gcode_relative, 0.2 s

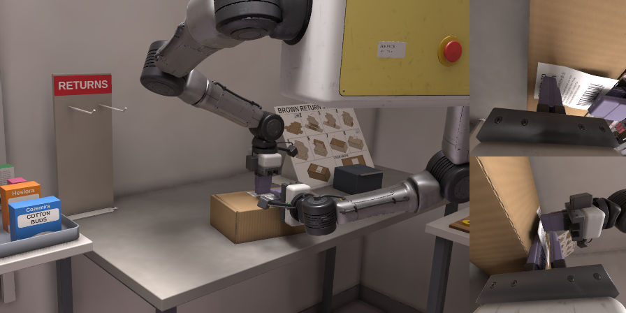R 383 -6 101, 99 12 -3, 3 0 100, 11. L 465 3 96, 1 0 -100, -99 -12 -1, 0. Base. Camera -763 542 496, 91 -34 -23, -34 -94 4

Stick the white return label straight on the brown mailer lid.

T1 G91 G1 X-10.5 Y-1.3 Z1.3 A0.0 B0.0 C0.0 S11.4
T2 G91 G1 X-0.5 Y-0.5 Z0.8 A0.0 B0.0 C0.0 S28.0
